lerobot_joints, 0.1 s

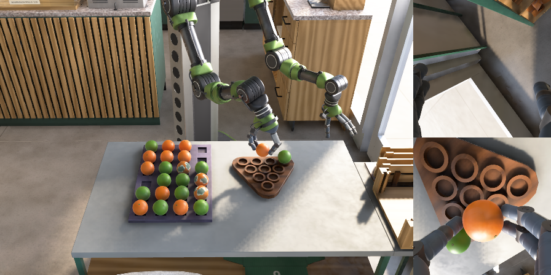R joints 9 33 87 16 -83 158, 695 -292 872, -1 0 -100, -96 -27 1, 45, tips 0 -31 145, 12 31 146, -12 31 146. L joints 0 25 72 0 -102 0, 687 221 704, 57 0 -82, -82 0 -57, 126, tips 0 75 145, 12 -74 147, -12 -74 147. Torso joints 510. Camera 1500 -1181 1781, -64 50 -59, 62 79 -1
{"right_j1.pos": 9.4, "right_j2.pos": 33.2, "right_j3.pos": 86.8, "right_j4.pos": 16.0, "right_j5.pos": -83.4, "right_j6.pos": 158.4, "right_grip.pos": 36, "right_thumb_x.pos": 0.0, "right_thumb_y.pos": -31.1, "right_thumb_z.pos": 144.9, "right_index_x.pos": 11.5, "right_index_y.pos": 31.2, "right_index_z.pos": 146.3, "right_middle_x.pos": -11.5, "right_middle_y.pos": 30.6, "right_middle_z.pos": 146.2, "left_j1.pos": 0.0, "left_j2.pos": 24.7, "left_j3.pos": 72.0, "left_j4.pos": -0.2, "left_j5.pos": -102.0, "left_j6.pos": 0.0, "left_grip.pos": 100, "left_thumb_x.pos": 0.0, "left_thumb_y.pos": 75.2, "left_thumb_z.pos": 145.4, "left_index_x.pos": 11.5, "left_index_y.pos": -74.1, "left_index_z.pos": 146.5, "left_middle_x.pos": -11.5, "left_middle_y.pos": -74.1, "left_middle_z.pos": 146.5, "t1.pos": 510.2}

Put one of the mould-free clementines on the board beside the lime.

{"right_j1.pos": 6.8, "right_j2.pos": 39.9, "right_j3.pos": 74.2, "right_j4.pos": 16.6, "right_j5.pos": -77.7, "right_j6.pos": 155.7, "right_grip.pos": 24, "right_thumb_x.pos": 0.0, "right_thumb_y.pos": -25.7, "right_thumb_z.pos": 143.8, "right_index_x.pos": 11.5, "right_index_y.pos": 26.7, "right_index_z.pos": 145.8, "right_middle_x.pos": -11.5, "right_middle_y.pos": 25.8, "right_middle_z.pos": 145.3, "left_j1.pos": 0.0, "left_j2.pos": 24.7, "left_j3.pos": 72.1, "left_j4.pos": -0.2, "left_j5.pos": -102.0, "left_j6.pos": 0.0, "left_grip.pos": 100, "left_thumb_x.pos": 0.0, "left_thumb_y.pos": 75.2, "left_thumb_z.pos": 145.4, "left_index_x.pos": 11.5, "left_index_y.pos": -74.1, "left_index_z.pos": 146.5, "left_middle_x.pos": -11.5, "left_middle_y.pos": -74.1, "left_middle_z.pos": 146.5, "t1.pos": 510.2}
